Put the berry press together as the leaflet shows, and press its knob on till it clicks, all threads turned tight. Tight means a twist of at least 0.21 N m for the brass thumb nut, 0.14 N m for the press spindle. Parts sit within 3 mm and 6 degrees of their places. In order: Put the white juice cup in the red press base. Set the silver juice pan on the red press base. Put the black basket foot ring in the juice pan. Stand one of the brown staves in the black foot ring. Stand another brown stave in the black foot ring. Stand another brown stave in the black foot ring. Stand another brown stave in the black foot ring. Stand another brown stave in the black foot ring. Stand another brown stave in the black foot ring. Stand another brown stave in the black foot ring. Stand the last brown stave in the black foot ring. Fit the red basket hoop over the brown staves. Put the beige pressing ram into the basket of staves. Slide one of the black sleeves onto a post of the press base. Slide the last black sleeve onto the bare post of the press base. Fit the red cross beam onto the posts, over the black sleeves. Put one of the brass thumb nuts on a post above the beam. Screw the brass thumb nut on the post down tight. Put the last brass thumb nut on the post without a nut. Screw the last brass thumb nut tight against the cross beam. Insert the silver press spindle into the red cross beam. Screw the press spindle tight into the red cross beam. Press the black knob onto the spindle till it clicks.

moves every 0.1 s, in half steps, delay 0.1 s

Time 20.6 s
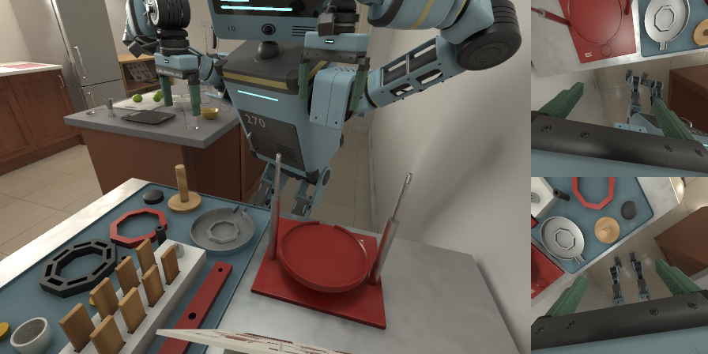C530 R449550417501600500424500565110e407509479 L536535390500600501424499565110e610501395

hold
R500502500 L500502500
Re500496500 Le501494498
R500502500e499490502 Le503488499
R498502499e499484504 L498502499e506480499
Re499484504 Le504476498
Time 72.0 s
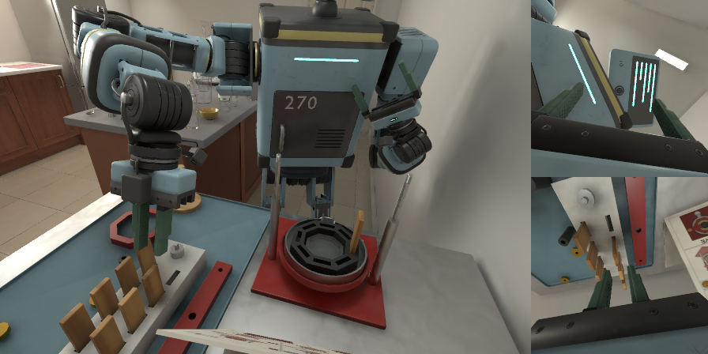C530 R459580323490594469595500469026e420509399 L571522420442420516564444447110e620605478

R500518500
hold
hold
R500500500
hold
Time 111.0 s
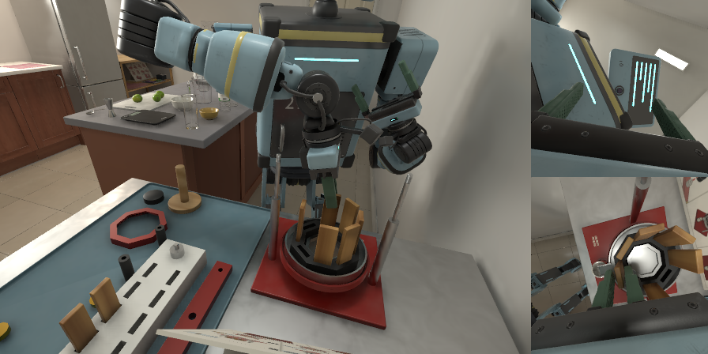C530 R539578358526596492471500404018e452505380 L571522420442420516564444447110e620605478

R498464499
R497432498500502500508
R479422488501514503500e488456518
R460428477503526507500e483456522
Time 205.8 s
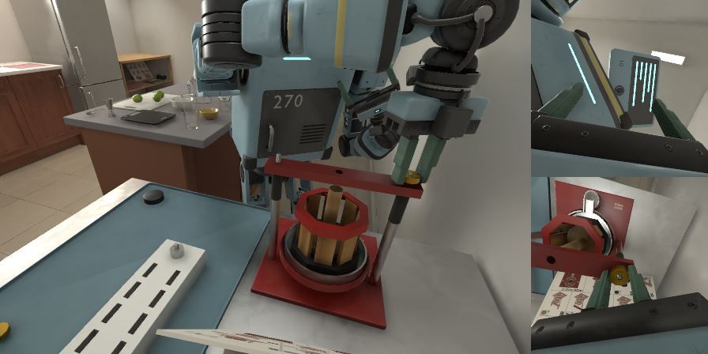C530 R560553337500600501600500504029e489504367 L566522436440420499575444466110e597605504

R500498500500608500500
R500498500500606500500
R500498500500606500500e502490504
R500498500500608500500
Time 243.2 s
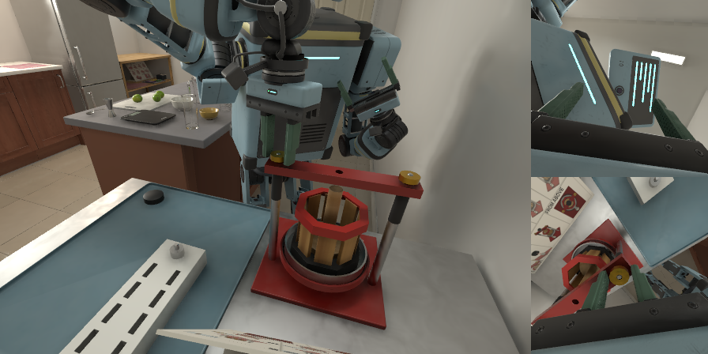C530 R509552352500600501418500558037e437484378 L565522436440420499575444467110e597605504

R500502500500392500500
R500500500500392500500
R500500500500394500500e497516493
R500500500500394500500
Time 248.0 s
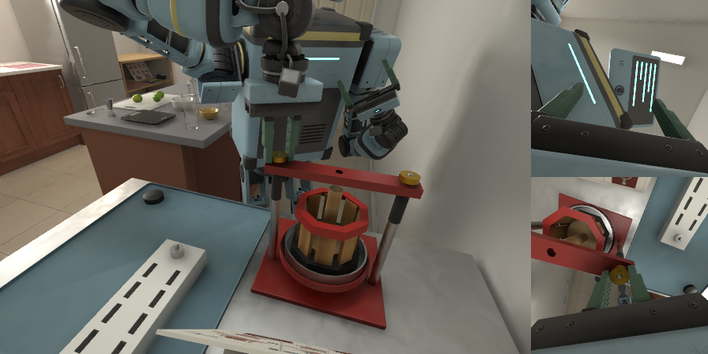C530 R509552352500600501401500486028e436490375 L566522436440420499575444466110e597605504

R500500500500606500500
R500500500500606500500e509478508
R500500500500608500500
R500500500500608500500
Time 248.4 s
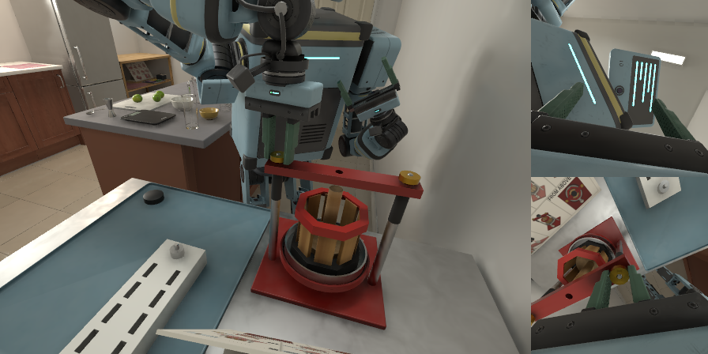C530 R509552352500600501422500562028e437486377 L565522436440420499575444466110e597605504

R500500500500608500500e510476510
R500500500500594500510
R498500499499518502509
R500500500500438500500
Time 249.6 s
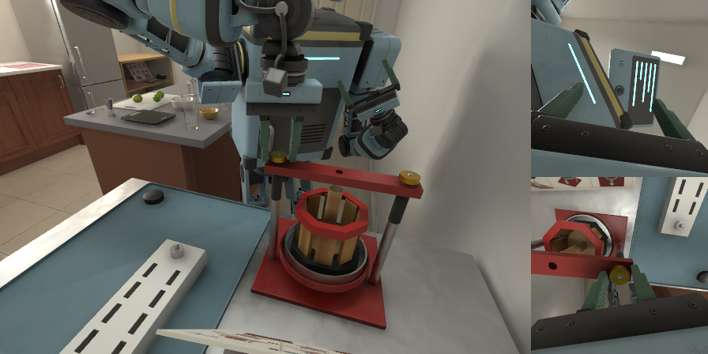C530 R509552352500600501401500486037e436489376 L566522436440420499575444466110e597605504

R500500500500398500500
R500502500502396501500e497516493
R500500500500396500500
R500498500500396500500e498512496
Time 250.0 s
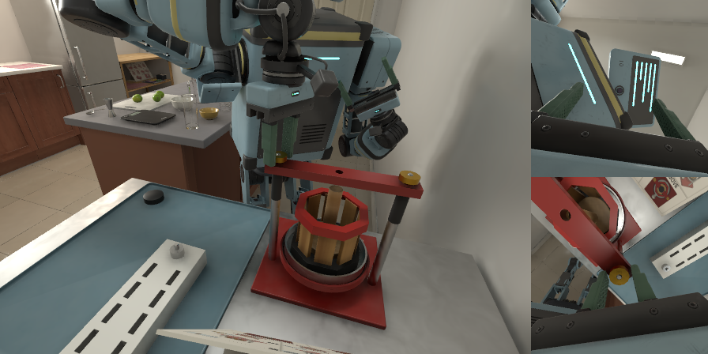C530 R509552352500600501439501421037e436493374 L566522436440420499575444466110e597605504

R500500500500398500500
R501500498500398500500e498512496
R500502500500396500500
R500500500500396500500e498512496
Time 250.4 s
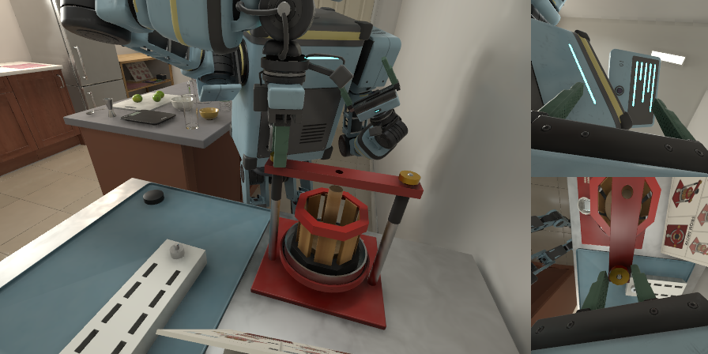C530 R509552352500600501503501400037e435496373 L566522436440420499575444466110e597605504

R500500500500398500500
R500500500500398500500e499508497
R500500500500396500500
R500500500500396500500
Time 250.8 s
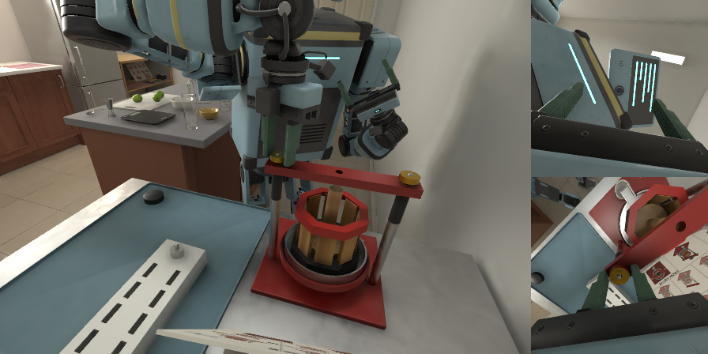C530 R509552352500600501579501439037e435498372 L566522436440420499575444466110e597605504

R500500500500396500500e498514496
R500500500500398500500
R500500500500398500500e498508499
R500500500500396500500
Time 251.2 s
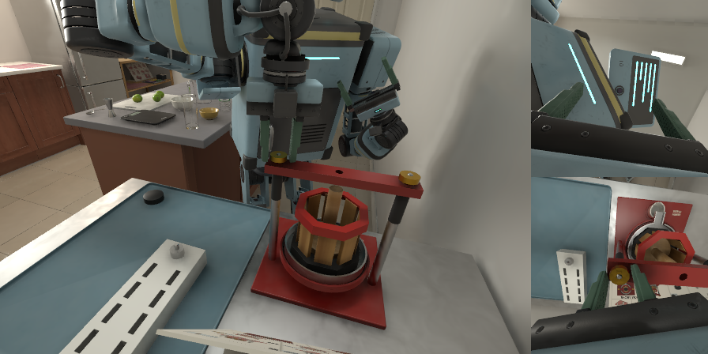C530 R509552352499600501599501513037e435501371 L566522436440420499575444466110e597605504

R500500500500398500500
R500504500500412500480e499510497
R500500500500484500500
R500498500500560500500
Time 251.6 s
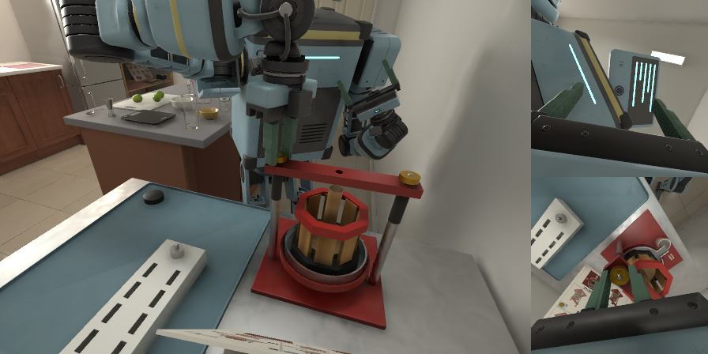C530 R509552352499600501572500569029e435504371 L566523436440420499576444466110e597605504

R500498500500596500500e498488503
R500498500500604500500
R500498500500604500500e499486504
R500498500500604500500
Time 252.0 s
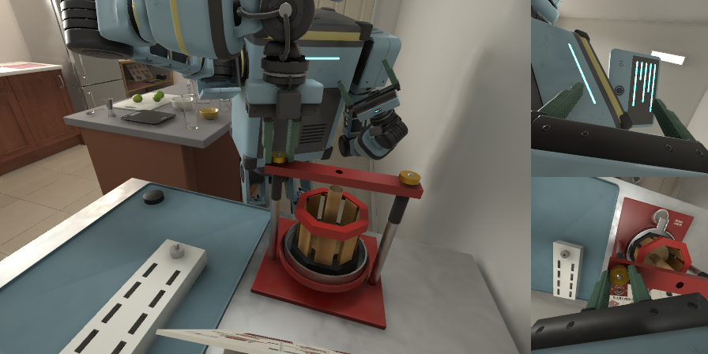C530 R509553352499600501600500507029e435502371 L566522436440420499575444466110e597605504

R500498500500602500500
R500498500500602500500e499486504
R500498500500604500500
R500498500500604500500e501484506
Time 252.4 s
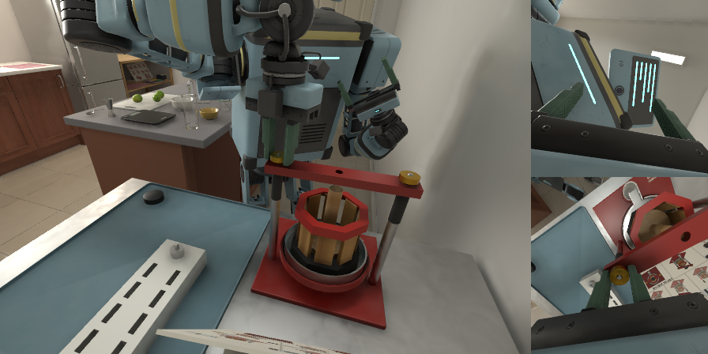C530 R509553352500600501582501443029e435499372 L566522436440420499575444466110e597605504

R500498500500602500500
R500498500500602500500
R500498500499602502500e501482506
R500498500499604502500
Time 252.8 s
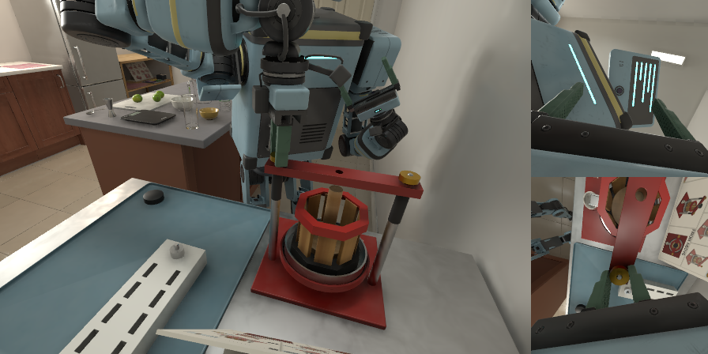C530 R509553352500600501508501400029e435497373 L566522436440420499575444466110e597605504

R500498500500604500500
R500498500500602500500e504484505
R500498500500604500500
R500498500500602500500e503482507
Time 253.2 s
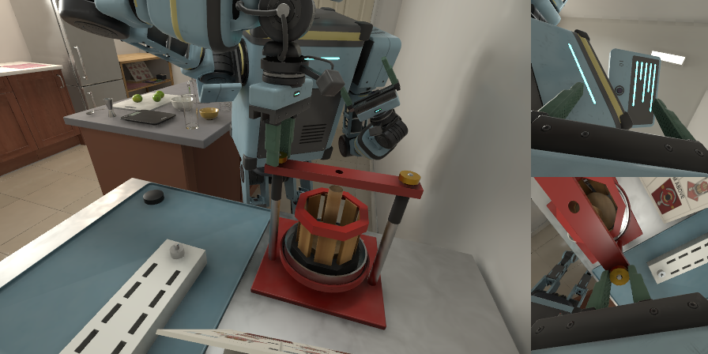C530 R509553352500600501435501424029e436493374 L565522436440420499575444466110e597605504

R500498500500602500500
R500498500500602500500
R500498500500602500500e507480507
R500498500500606500500
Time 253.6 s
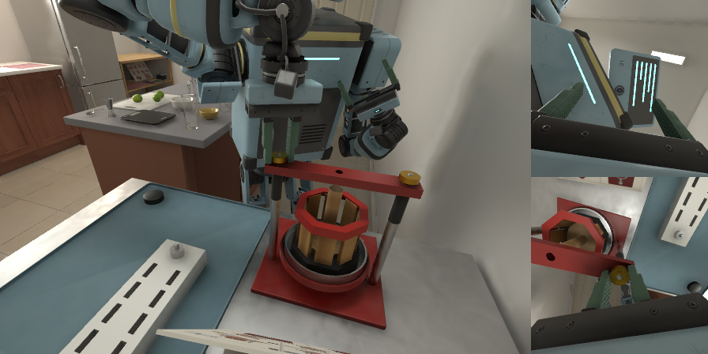C530 R509553352500600501400500490029e436490375 L566522436440420499575444466110e597605504

R500498500500608500500
R500500500500598500500e506478509
R500500500500558500500
R500500500500522500500
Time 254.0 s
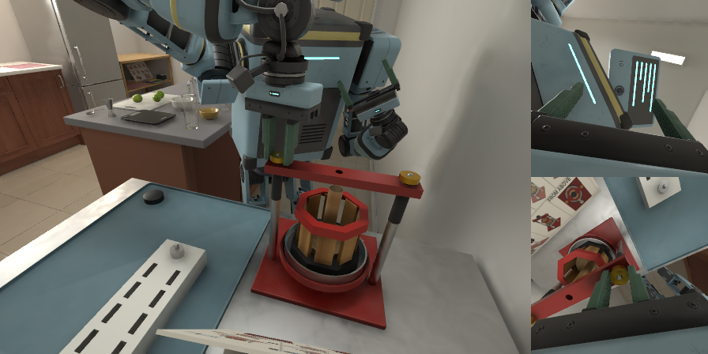C530 R509553352500600501416500554027e437486377 L565522436440420499575444466110e597605504

hold
hold
R500500500500548500500
R500500500500592500500
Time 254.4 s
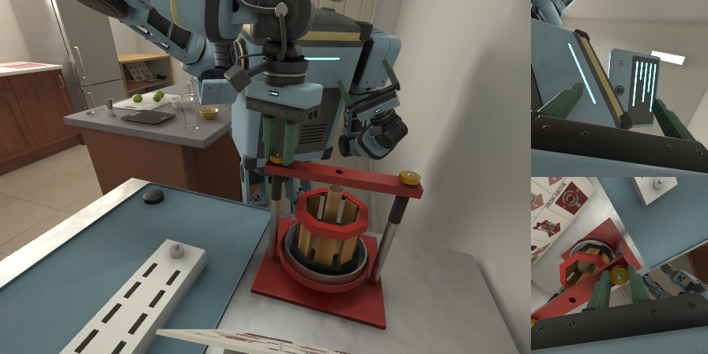C530 R509553352500600501423500564028e437485378 L566522436440420499575444466110e597605504

R500500500500606500500
R500500500500600500500e509474511
R500498500500564500500
R500498500500524500500
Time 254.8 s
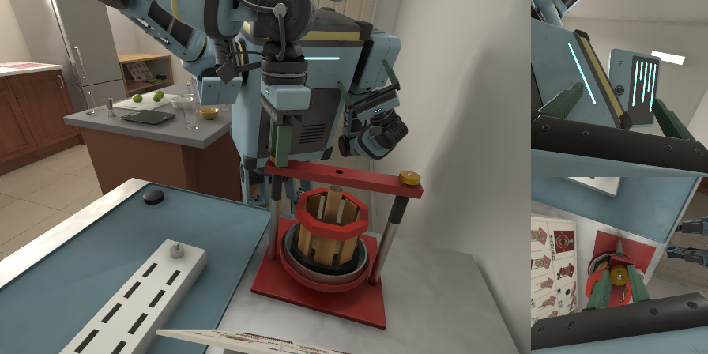C530 R509553352500600501484499599028e439481379 L565522436440420500575444467110e597605504

hold
hold
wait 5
R500498500500502500510
hold
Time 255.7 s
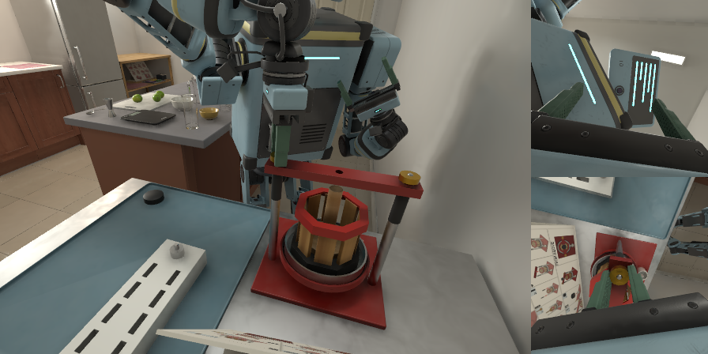C530 R509553352500600501488499599028e439481380 L566522436440420499575444466110e597605504

R500498500
R500500500500502500500
R500484500
R500454500
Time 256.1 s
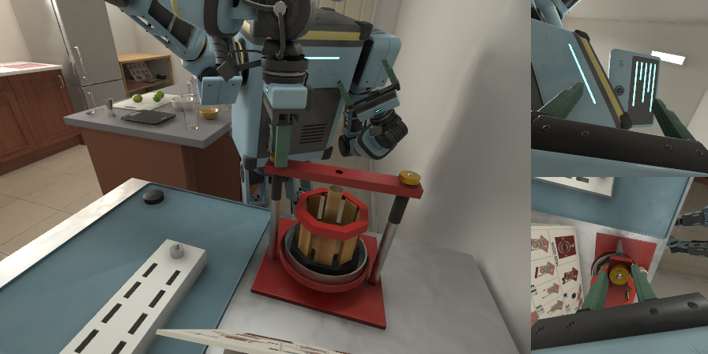C530 R509552352500600501489499599038e439480380 L566522436440420499575444466110e597605504

R500440500
R500448500
R500468500
R500486500
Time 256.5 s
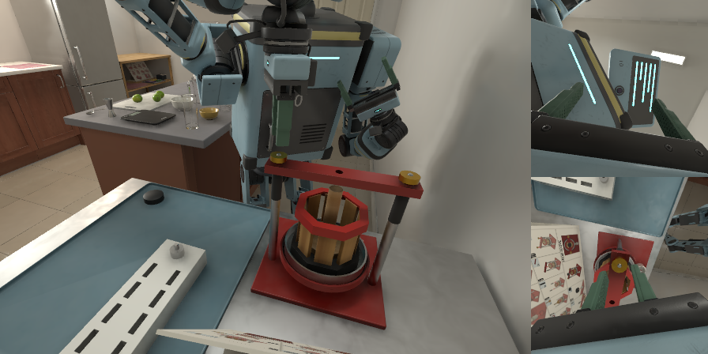C530 R509542352500600501489499599038e439477382 L566522436440420500575444467110e597605504

hold
hold
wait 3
R500502500
hold
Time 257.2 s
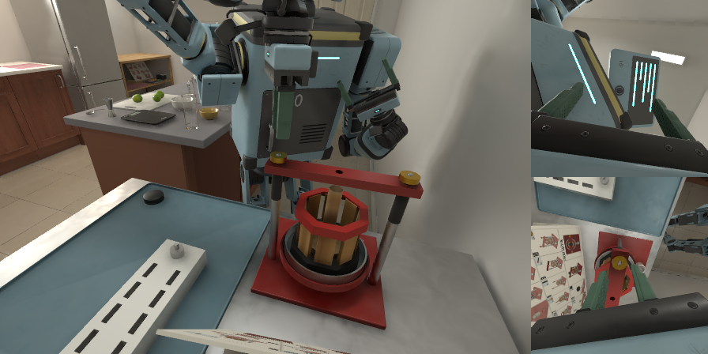C530 R509540352500600501489499599038e439477382 L566522436440420499575444466110e597605504

R500502500
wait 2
B500500499
B499501490
B497503474
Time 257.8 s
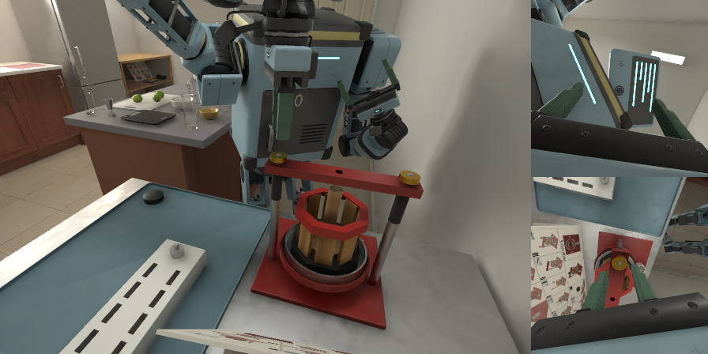C530 R509540352500600501489499599038e439477382 L566522436440420500575444466110e597605504

B495504457
B494505444
B494506439
B494506441
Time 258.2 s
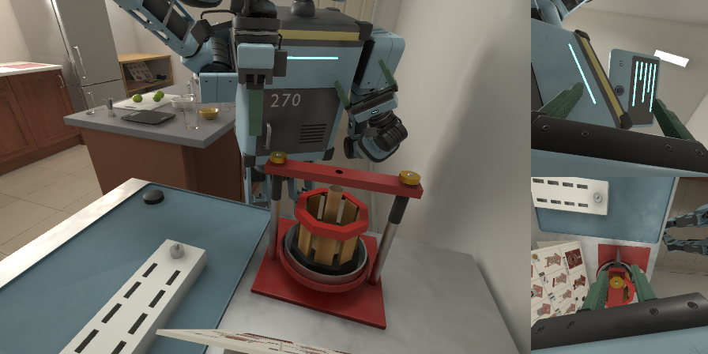C530 R496540357500600501501499600038e430477395 L562522433440420507571444458110e601605497

B494505450
B496503465
B498501483
hold
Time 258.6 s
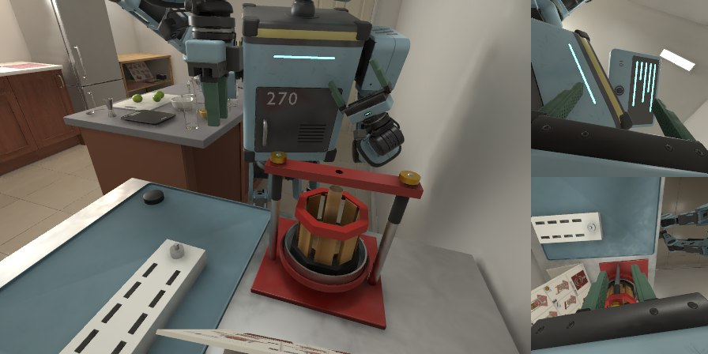C530 R482540365500600501515499599038e421477414 L558522431442420515564444448110e606605488

hold
hold
hold
hold
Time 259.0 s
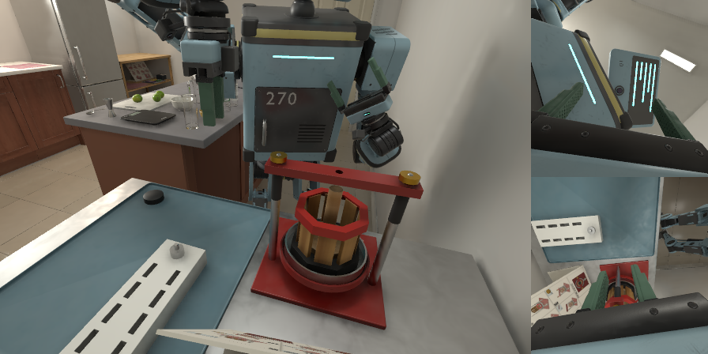C530 R480540366500600501517499599038e420477414 L557522431442420516563444447110e606605488

hold
R495512494500488500509
R489524488500476500500
R487528487500470500500
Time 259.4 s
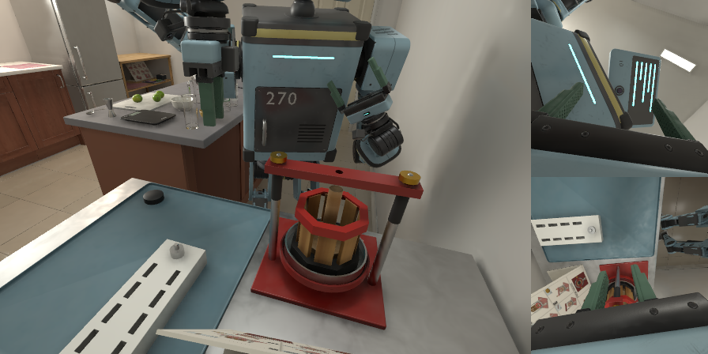C530 R479541366500600501513499599039e420478414 L557522431442420516563444447110e606605488

R488524489500466500500
R488522489500464500500
R488524489500464500500
R491524489500464500500
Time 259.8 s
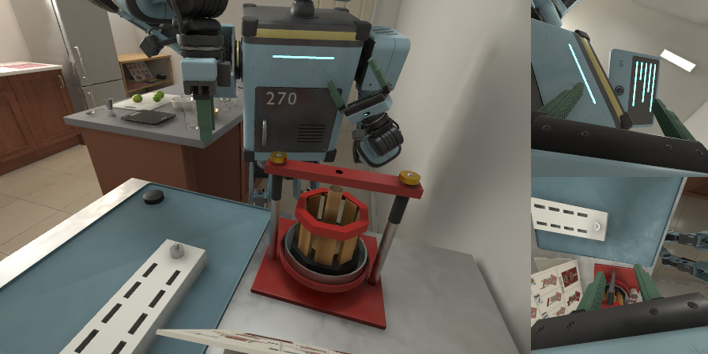C530 R477547363500600501488499599047e418483412 L557522431442420516563444447110e606605488

R491522489500464500500e496512495
R490522490500464500500
R490522490500464500500
R488524489500464500500
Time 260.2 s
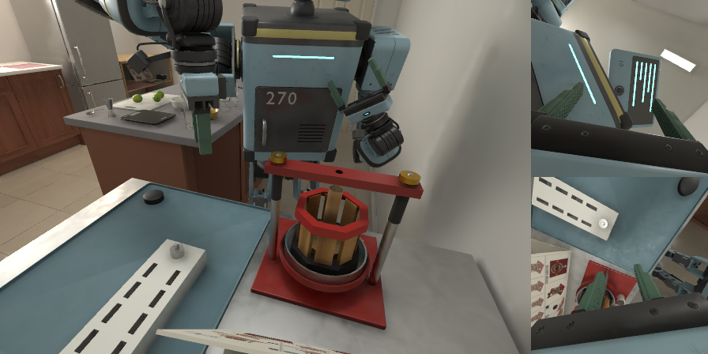C530 R474552361500600501461499592047e417486411 L557522431442420516563444447110e606605488

R488524489500464500500
R489524488500464500500
R491522489500466500500
R490522490500466500500e498510496
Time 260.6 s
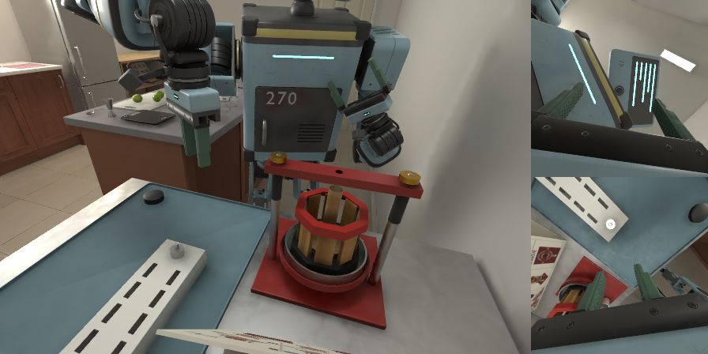C530 R472557359500600501440499580047e415491409 L557522431442420516563444447110e606605488

R490522490500464500500
R491522489500464500500
R489522488500464500500
R488524489500464500500
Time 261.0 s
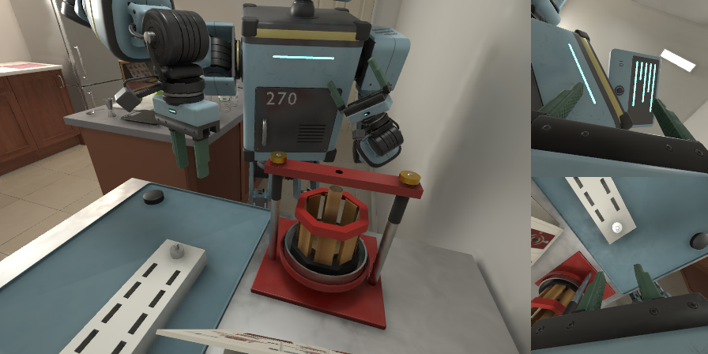C530 R470562356500600501418499558047e415494408 L557522431442420516563444447110e606605488

R490524490498464499500
R491522489498464499500
R490522490500464500500e501510496
R488524489500464500500
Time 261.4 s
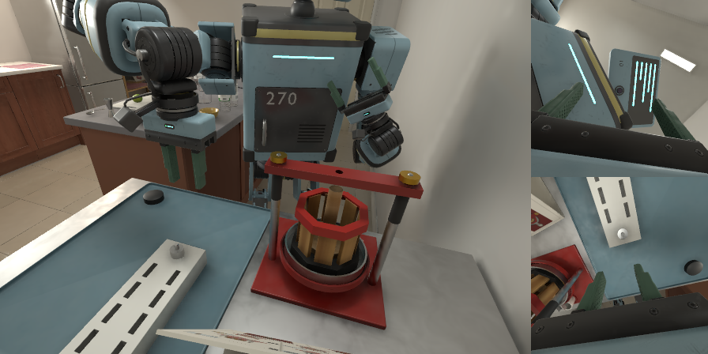C530 R467567354500600501405500533047e413498407 L557522431442420516563444447110e606605488

R491524489499464502500
R490526490500466500500
R490522490500464500500
R490524490500464500500
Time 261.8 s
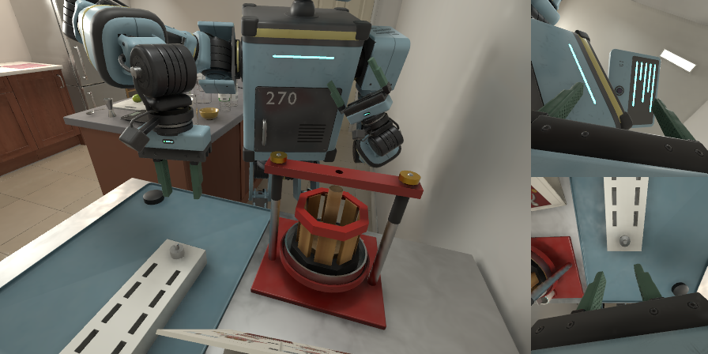C530 R465573351500600501400500506047e413501406 L557522431442420516563444447110e606605488

R492524490500464500500
R491524492500464500500e501510496
R491524492500464500500e503506495
R491524492500464500500
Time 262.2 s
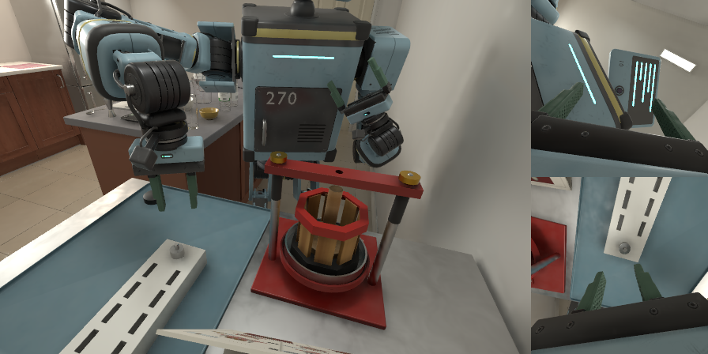C530 R463578349500600501402500478047e413504405 L557522431442420516563444447110e606605488

R491524492500464500500
R491526492500464500500
R493528493500466500500
R495528494498468499500
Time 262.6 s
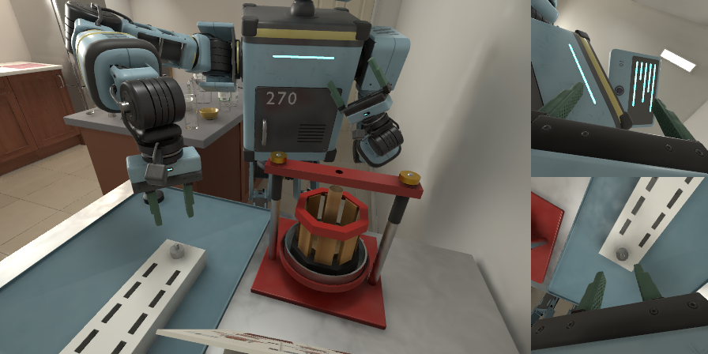C530 R461584348500600501412501452047e413507404 L557522431442420516563444447110e606605488

R496532495498470499500
R497534498499480502500
R498534499499490502500
R501520498500496500500
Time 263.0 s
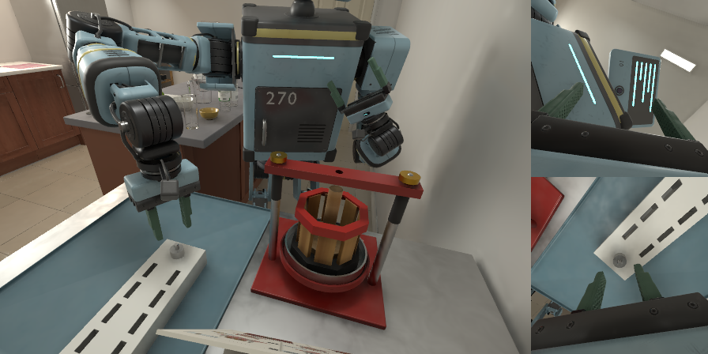C530 R460591347500600501424500435047e413511403 L557522431442420516563444447110e606605488

R500506500
hold
hold
R500526500e505504496
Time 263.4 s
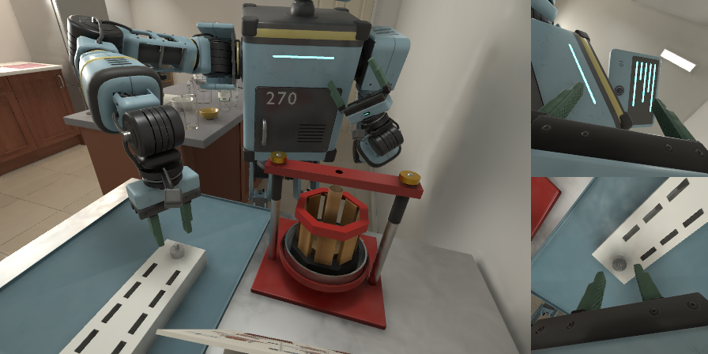C530 R460593347500600501426500433047e414513402 L557522431442420516563444447110e606605488

R500552500e508516491
R499554502
R500542500
R500522500
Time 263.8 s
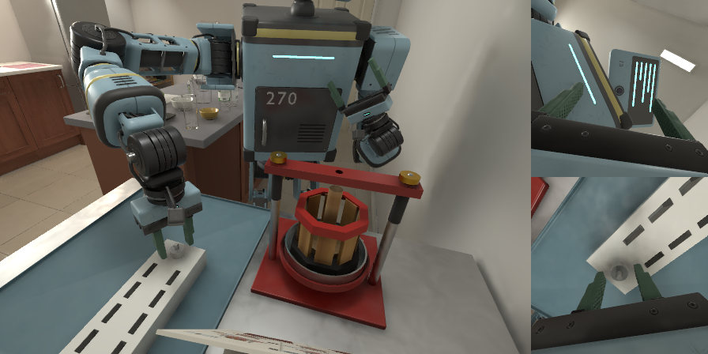C530 R460603347500600501426501433047e415516401 L557522431442420516563444447110e606605488

hold
hold
R500500500500500500469
hold
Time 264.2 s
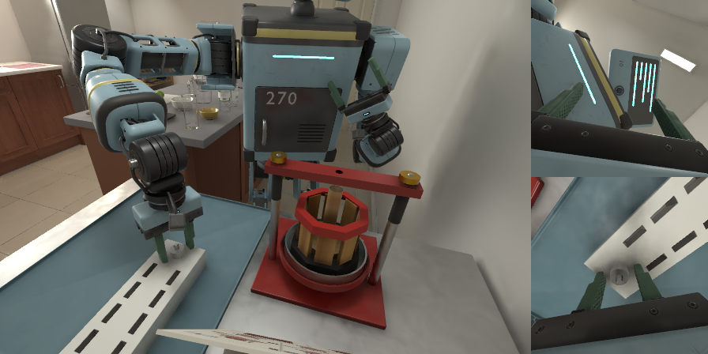C530 R460605347500600501426500433047e415517401 L557522431442420516563444447110e606605488

hold
hold
R500494500
R500466500
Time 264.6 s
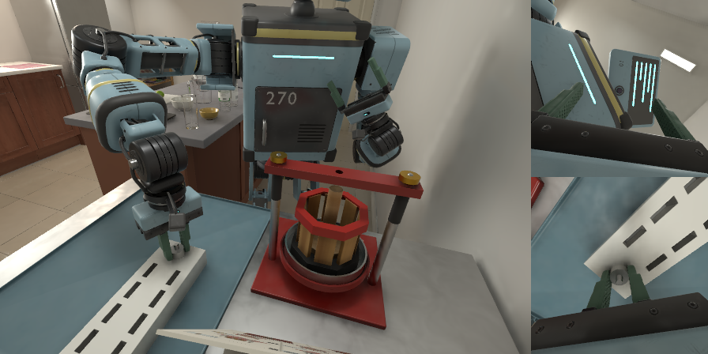C530 R460605347500600501426500433027e415517401 L557522431442420516563444447110e606605488

R500438500500498500500
R507428500500484500500
R514436500500470500500e503468502
R518450498500466500500
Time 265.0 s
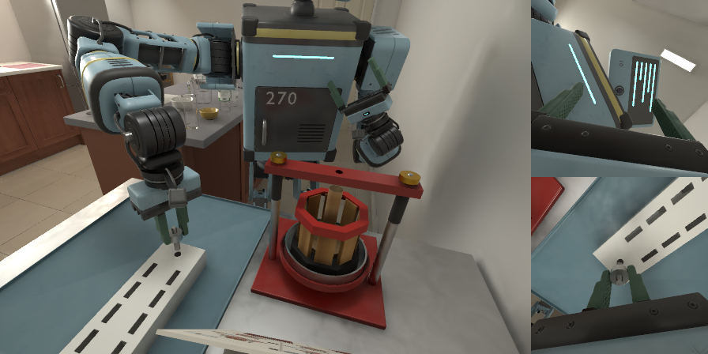C530 R461592347500600501431500427027e414513402 L557522431442420516563444447110e606605488

R520458499500464500500
R520462499500462500500
R520464499500462500500
R523466499500464500500
